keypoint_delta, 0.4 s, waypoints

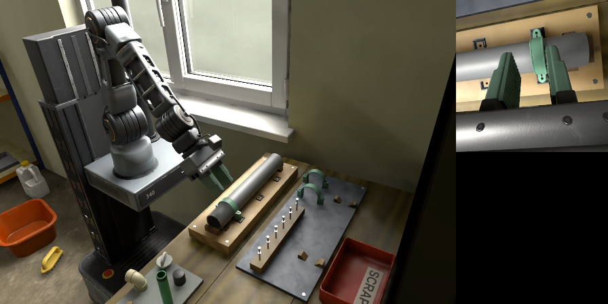R -52 503 683, 55 75 -35, -56 3 -82, 30. Base. Camera 612, -4 51 86, 100 7 0

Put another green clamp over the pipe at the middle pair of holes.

R630517555517479488518477487
